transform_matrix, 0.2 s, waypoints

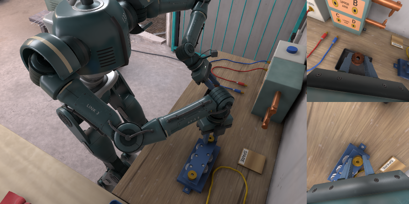R 513 1 66, 0 0 -100, 66 75 0, 28. L 440 234 109, 69 14 -71, 19 -98 -1, 35. Base. Camera 596 -517 768, -37 59 -72, 86 52 -2
right matrix: -0.748 0.664 0.004 0.513 0.664 0.748 -0.002 0.001 -0.005 0.001 -1.000 0.066; gripper: 0.028
left matrix: 0.698 0.188 0.691 0.440 0.124 -0.982 0.141 0.234 0.705 -0.013 -0.709 0.109; gripper: 0.035
base: 0.000 0.000 0.000

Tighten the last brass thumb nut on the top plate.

right matrix: -0.313 0.950 0.002 0.511 0.950 0.313 -0.004 0.002 -0.004 0.001 -1.000 0.065; gripper: 0.000
left matrix: 0.697 0.188 0.692 0.439 0.124 -0.982 0.142 0.234 0.706 -0.013 -0.708 0.110; gripper: 0.000
